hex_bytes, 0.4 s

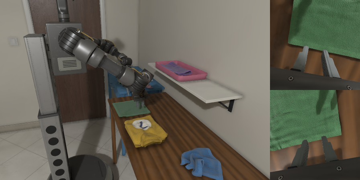R 45 621 1199, 2 97 25, 94 -10 33, 31. L -34 621 1425, 17 97 -16, -94 11 -32, 31. Base. Camera 699, 0 38 93, 100 -1 0

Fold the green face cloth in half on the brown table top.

807A5A8AC9D884185FB887FA5B58B561C7DE770B84800800800
